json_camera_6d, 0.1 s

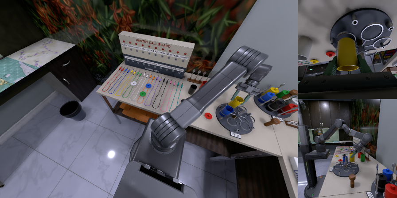R 622 15 698, -37 87 34, 81 48 -33, 52. Base. Camera 699, 0 -57 -82
{"arm": {"position": [0.622, 0.015, 0.698], "rotation": [0.451, -0.157, 0.879, 0.814, 0.476, -0.333], "gripper": 0.052}, "base": [0.000, 0.000, 0.000]}

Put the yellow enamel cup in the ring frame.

{"arm": {"position": [0.622, 0.027, 0.715], "rotation": [0.452, -0.159, 0.878, 0.814, 0.476, -0.333], "gripper": 0.040}, "base": [0.000, 0.000, 0.000]}
